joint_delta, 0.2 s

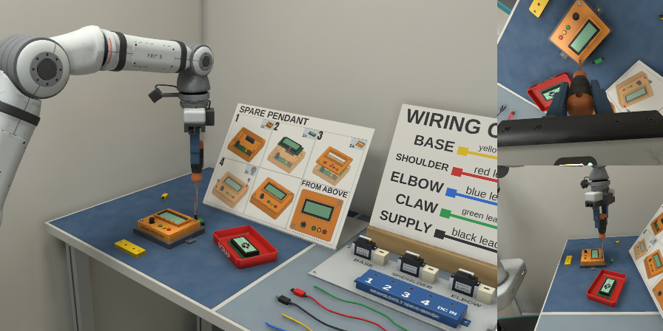R joints 6 23 75 0 81 44, 624 -55 199, 0 0 -100, 76 65 0, 32. Torso joints 370. Camera -247 -787 566, 79 52 -32, 56 -83 2

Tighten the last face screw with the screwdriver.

R499501501499499795490
